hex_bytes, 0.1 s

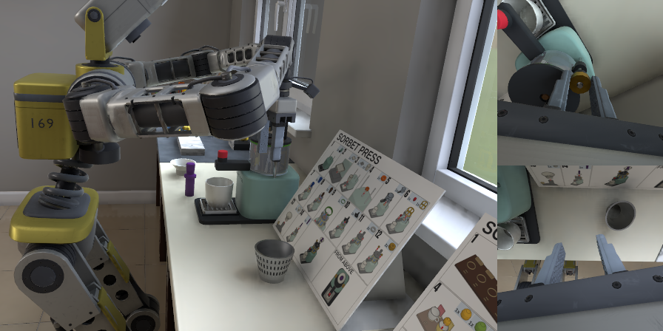R 63 256 928, 0 100 0, 45 0 -89, 46. L 67 271 1224, -1 100 0, 55 0 84, 28. Base. Camera 497, 2 30 95, 100 -8 0

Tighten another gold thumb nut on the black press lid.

800800800800800800942800800800800800800D57800800800
